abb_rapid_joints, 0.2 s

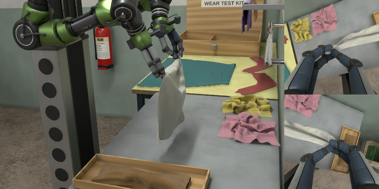R joints 3 -31 142 37 -101 66, 324 -166 1098, 45 -1 -89, 35 -92 18, 0, tips 0 -2 141, 12 2 144, -12 4 145. L joints -27 -27 139 29 -88 90, 326 68 1098, 45 0 -89, -36 -92 -18, 0, tips 0 6 145, 12 -6 147, -12 3 145. Torso joints 824. Base. Camera 628 -1185 1405, -32 89 -34, 95 32 -5
T_ROB_R: MoveAbsJ [3.1,-31.5,141.9,37.0,-101.5,65.8], vmax, fine, tool0;
T_ROB_R: g_MoveTo 0.0;
T_ROB_R: Set_thumb [0.0,-2.5,140.9];
T_ROB_R: Set_index [11.5,2.2,143.5];
T_ROB_R: Set_middle [-11.5,4.5,145.0];
T_ROB_L: MoveAbsJ [-27.0,-27.1,139.4,28.5,-87.8,89.8], vmax, fine, tool0;
T_ROB_L: g_MoveTo 0.0;
T_ROB_L: Set_thumb [0.0,6.3,144.6];
T_ROB_L: Set_index [11.5,-6.1,146.9];
T_ROB_L: Set_middle [-11.5,2.7,145.0];
Set_torso [824.3];
Set_base [0.0,0.0,0.0];

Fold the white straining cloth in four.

T_ROB_R: MoveAbsJ [3.9,-24.9,140.6,39.9,-100.6,75.1], vmax, fine, tool0;
T_ROB_R: Set_thumb [0.0,9.3,134.4];
T_ROB_R: Set_index [11.5,-7.8,138.5];
T_ROB_R: Set_middle [-11.5,-8.5,138.2];
T_ROB_L: MoveAbsJ [-22.7,-21.4,138.3,29.7,-88.1,94.8], vmax, fine, tool0;
T_ROB_L: Set_thumb [0.0,-14.1,133.5];
T_ROB_L: Set_index [11.5,12.4,138.0];
T_ROB_L: Set_middle [-11.5,16.6,137.0];
Set_base [0.2,0.0,0.0];
